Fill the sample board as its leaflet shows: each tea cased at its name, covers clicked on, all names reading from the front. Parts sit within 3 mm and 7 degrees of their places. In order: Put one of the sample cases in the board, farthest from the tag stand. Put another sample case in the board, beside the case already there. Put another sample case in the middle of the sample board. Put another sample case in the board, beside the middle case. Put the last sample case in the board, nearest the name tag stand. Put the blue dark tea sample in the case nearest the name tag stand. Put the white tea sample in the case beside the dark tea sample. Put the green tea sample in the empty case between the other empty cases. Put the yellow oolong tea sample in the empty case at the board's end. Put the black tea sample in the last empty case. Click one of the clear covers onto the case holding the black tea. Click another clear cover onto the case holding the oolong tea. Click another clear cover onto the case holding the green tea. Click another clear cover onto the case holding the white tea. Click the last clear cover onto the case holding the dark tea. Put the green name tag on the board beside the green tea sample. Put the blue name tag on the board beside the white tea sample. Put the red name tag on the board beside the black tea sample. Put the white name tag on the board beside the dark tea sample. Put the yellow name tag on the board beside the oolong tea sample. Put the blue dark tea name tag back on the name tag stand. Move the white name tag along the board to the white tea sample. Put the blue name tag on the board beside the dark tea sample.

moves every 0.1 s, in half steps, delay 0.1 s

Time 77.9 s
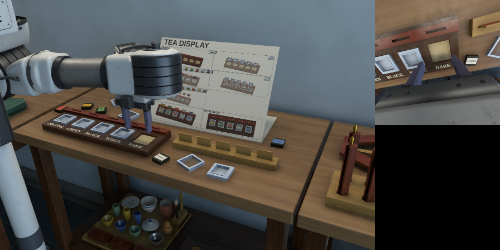C527 R458629496502600500589498454066e482556413

R594500435e461492418
R595500434500500500500e459494428
R592500434e461496435
R592500434500498500500e465496447
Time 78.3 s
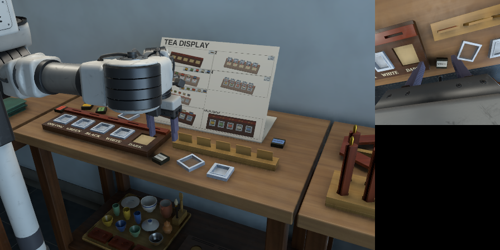C527 R478629482502600500589498454066e474554395

R592502434e469496457
R594502435501500501500e473504465
R594506435e479504473
R589510437500498500500
